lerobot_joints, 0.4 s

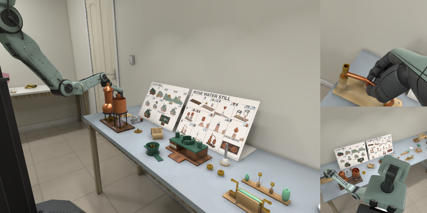R joints -73 31 69 -12 -58 37, 302 710 114, -10 23 -97, 73 68 8, 7, tips 20 42 148, 31 68 150, 8 68 149, -13 48 75. Torso joints 674. Base. Camera 809 -779 486, -9 96 -27, 100 9 -1
{"j1.pos": -73.2, "j2.pos": 31.0, "j3.pos": 68.9, "j4.pos": -11.8, "j5.pos": -57.5, "j6.pos": 37.2, "grip.pos": 6, "thumb_x.pos": 19.7, "thumb_y.pos": 41.6, "thumb_z.pos": 148.1, "index_x.pos": 30.7, "index_y.pos": 67.8, "index_z.pos": 149.6, "middle_x.pos": 7.8, "middle_y.pos": 67.6, "middle_z.pos": 149.5, "ring_x.pos": -13.3, "ring_y.pos": 48.3, "ring_z.pos": 74.9, "t1.pos": 674.4, "forward.pos": 0.0, "left.pos": 0.0, "turn_left.pos": 0.0}

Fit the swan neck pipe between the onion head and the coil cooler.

{"j1.pos": -73.2, "j2.pos": 31.2, "j3.pos": 71.8, "j4.pos": -11.4, "j5.pos": -60.5, "j6.pos": 36.5, "grip.pos": 0, "thumb_x.pos": 20.6, "thumb_y.pos": 53.2, "thumb_z.pos": 144.5, "index_x.pos": 29.6, "index_y.pos": 62.2, "index_z.pos": 147.9, "middle_x.pos": 7.8, "middle_y.pos": 60.8, "middle_z.pos": 146.5, "ring_x.pos": -13.3, "ring_y.pos": 49.4, "ring_z.pos": 70.5, "t1.pos": 674.4, "forward.pos": -0.2, "left.pos": 0.0, "turn_left.pos": 0.0}
